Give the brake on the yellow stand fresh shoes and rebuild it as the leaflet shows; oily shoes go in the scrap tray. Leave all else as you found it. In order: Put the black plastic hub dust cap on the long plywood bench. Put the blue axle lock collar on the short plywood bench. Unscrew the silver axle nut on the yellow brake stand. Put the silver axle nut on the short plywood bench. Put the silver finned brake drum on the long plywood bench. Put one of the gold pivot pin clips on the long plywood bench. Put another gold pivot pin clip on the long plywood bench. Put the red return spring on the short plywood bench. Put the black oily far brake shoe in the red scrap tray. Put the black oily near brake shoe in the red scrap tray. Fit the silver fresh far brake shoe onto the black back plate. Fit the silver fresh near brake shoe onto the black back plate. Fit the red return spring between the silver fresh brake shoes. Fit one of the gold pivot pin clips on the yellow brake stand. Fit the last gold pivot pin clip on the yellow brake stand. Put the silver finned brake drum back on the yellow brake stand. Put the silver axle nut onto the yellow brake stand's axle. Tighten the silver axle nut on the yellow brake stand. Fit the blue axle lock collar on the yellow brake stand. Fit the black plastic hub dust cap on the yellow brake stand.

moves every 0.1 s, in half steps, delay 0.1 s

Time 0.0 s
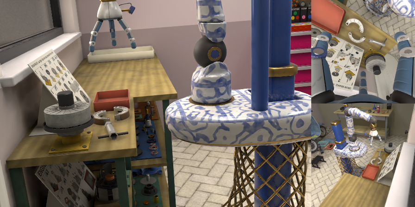C516 R460536569500600500508500400142t500418647i571541647m429541647e540462560

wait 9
R499498498
R495488494500506500500t500506500i495497500m505497500
R489478485500512500500t500512500i490494500m510494500
R479476471500518500500t500511500i490494500m510494500
R471478457500524500500t500509499i491495499m509495499
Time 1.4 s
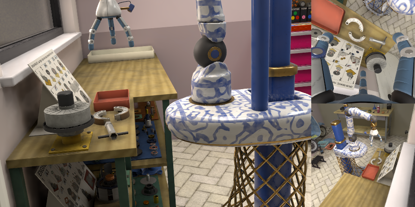C516 R458533567500600500502500400130t500427647i563536647m437536647e538462559

R464482447500532500500t500506500i491495500m509495500
R461486439500540500500t500505500i490495500m510495500
R458492434500546500500t500506500i490494500m510494500
R455494434498548501500t500507500i490494500m510494500
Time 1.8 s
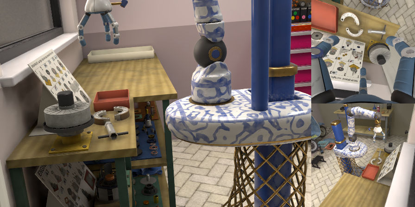C516 R450529555500600500476500403108t500435647i552530647m448530647e530463556

R455496434498550501500t500508500i490494500m510494500
R455500434500552500500t500508500i490494499m510494499
R455504434500552500500t500508500i490494496m510494496
R455506434500550503500t500508500i496497499m504497499
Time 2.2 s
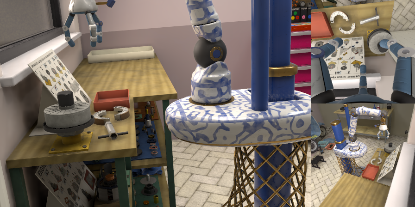C516 R440529540501600500442501419083t500445647i540523646m460523646e519466551

R458508434500548503500t500509500i496498497m504498497
R458510434498544501500t500510497
R458518439498540501500t500503500i494497498m506497498
R460526445498534501500t500512498i484491494m516491494
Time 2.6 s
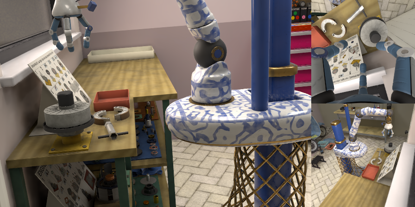C516 R431531526501600500418501443067t500456645i535520643m465520643e508471545

R475534462498524501500t500504499i498499499m502499499
R486538478500516503500t500511497i492495497m508495497
R496534491t500497497i509505502m491505502
R499528498500502500500t500497498
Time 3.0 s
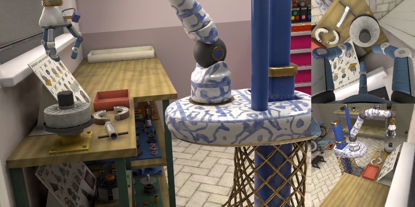C516 R426538519500600500409500458048t500465644i526515640m474515640e504473541

R498518501
Rt500498500
hold
R503498500
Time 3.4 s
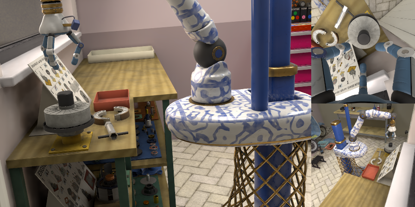C516 R426541518500600500409500458063t500460642i534520642m466520642e503474541

hold
R500504500t500502498i498499497m502499497
R500530500t500504498i497498499m503499499
R500560497t500509497i491495498m509495498
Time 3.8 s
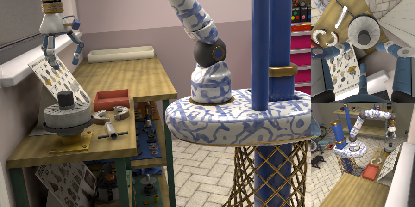C516 R426542518500600500409500458061t500461641i533519641m467519641e503474541

R500584497t500502499i499500500m501499500
R500596497t500504499i494496497m506496497
R500584497t500507498i490494495m510494495
R502564499t500497500i503502499m497502499
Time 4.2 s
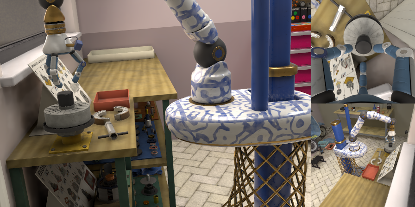C516 R426561518501600500409501458049t500466640i528516639m472516639e500476539

R500532500t500495499
R503518500t500493500i509505502m491505503
R500504500t500498500
Ri501501500m499501500
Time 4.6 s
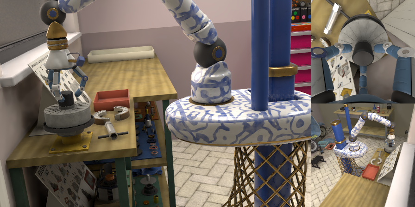C516 R426567518500600500409500458058t500463639i532518639m468518638e499477539

hold
Ri499500500m501500500
Rt500504495i495497494m505497494
Rt500505493
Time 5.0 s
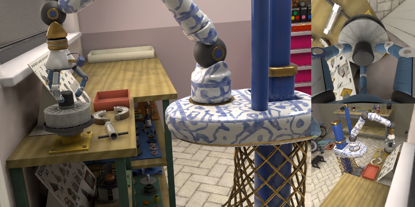C516 R426567518500600500409500458058t500464639i532519639m468519638e499477539

Rt500504495m504497495
Ri496498498m504497498
Ri496498499m499500500
Rt500501500i495497500m499500500
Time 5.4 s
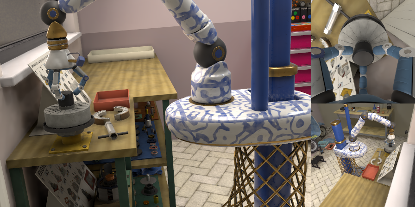C516 R426567518500600500409500458047t500468633i526516633m473516633e499477539

Rt500502500i500499500m499500500
Rt500503500i501500500
Rt500503500
Rt500498500i499499499m501500500
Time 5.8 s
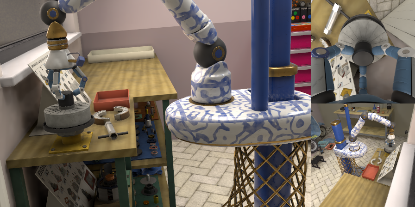C516 R426567518500600500409500458046t500470633i526515633m471516633e499477539

Rt500505497i489493494m511494495
Rt500513493i479488487m521488488
Rt500519489i474485480m526485481
Rt500518490i475486481m525486482
Rt500517491m524486483
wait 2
R501490502
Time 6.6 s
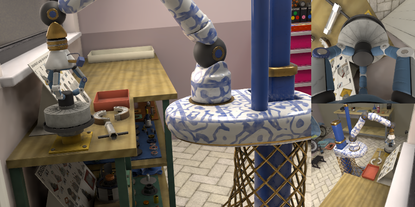C516 R426567518500600500409500458041t500472632i524513632m474515632e499477539

R501482502
R503478500
R500484500
R499484498
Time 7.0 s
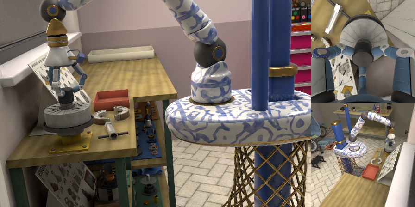C516 R426564518500600500409500458041t500471632i523514632m473513632e500476539

R500484500
R500490500i477485482m526488483
R500496500
hold
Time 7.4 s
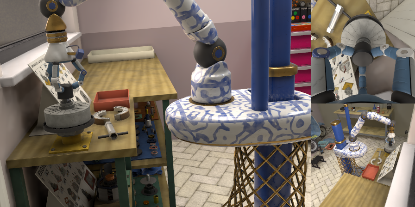C516 R426562518500600500409500458041t500471632i523514632m473513632e501476539

hold
R502472506t500514492i481487486m523491487
R505450521498502501500t500512494i484488489m520493490
R516458563498504501500t500510495i486490491m518494491
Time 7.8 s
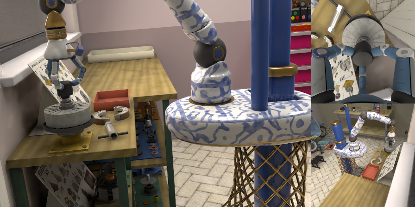C516 R426556519500600500409500459041t500471632i523513632m474514632e503474541

R528482603500508500500t500509496i487491492m516494493
R533500624502510499500t500508497i487492493m514494494
R533508627502510499500t500507497i488492493m513495494
R534514629502512499500m512495495
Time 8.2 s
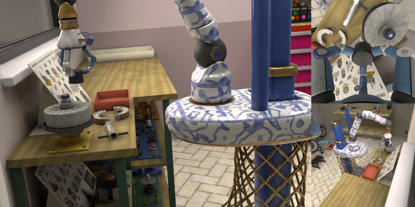C516 R433555544499600500406499465041t500471633i524513632m474515632e511469550

R534516629500514500500t500507497i488493494m511495495
R533518627500514500500i489494494
R534522629502514499500t500506497m511496495
R534524629502514499500
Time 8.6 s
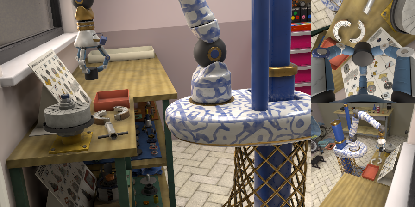C516 R440559572499600499403499475041t500471632i524513632m474515632e515467557

R534524626502514499500
R534526626502514499500
R533528627502514499500m510496495e476510525
R533528627502516499500
